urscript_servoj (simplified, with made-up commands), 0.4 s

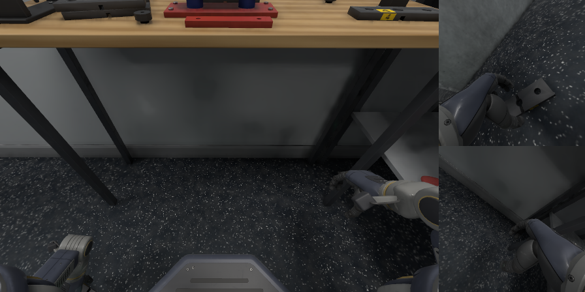R joints 106 47 -76 133 55 -90 10, 341 -331 407, 0 1 -100, 100 0 0, 63, tips 16 7 125, 24 86 126, 6 86 126, -10 40 66, -22 39 59. L joints 105 42 -119 68 28 -88 155, 162 484 49, 0 0 -100, 93 -37 0, 70, tips 15 -4 124, 23 -90 125, 6 -90 126, -10 -40 66, -21 -39 60. Torso joints 15. Base. Head 0 48. Camera 110 0 875, 67 0 -74, 0 -100 0
right: servoj([1.8586, 0.8153, -1.3230, 2.3244, 0.9620, -1.5746, 0.1663])
right: rq_move(87)
right: set_thumb([0.016, 0.007, 0.125])
right: set_index([0.024, 0.086, 0.126])
right: set_middle([0.006, 0.086, 0.126])
right: set_ring([-0.010, 0.040, 0.066])
right: set_little([-0.022, 0.039, 0.059])
left: servoj([1.8354, 0.7291, -2.0820, 1.1949, 0.4843, -1.5316, 2.7128])
left: rq_move(68)
left: set_thumb([0.015, -0.004, 0.124])
left: set_index([0.023, -0.090, 0.125])
left: set_middle([0.006, -0.090, 0.126])
left: set_ring([-0.010, -0.040, 0.066])
left: set_little([-0.021, -0.039, 0.060])
set_torso([0.015])
set_base([0.000, 0.000, 0.0000])
set_head([0.0004, 0.8320])

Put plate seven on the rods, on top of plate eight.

right: servoj([1.8601, 0.8137, -1.3251, 2.3241, 0.9604, -1.5737, 0.1650])
right: set_thumb([0.015, 0.007, 0.125])
right: set_little([-0.021, 0.039, 0.059])
left: servoj([1.7893, 0.6767, -2.0627, 1.0577, 0.4635, -1.4413, 2.6974])
left: rq_move(75)
left: set_thumb([0.015, -0.006, 0.124])
left: set_index([0.023, -0.088, 0.125])
left: set_middle([0.006, -0.089, 0.126])
set_head([0.0016, 0.8323])
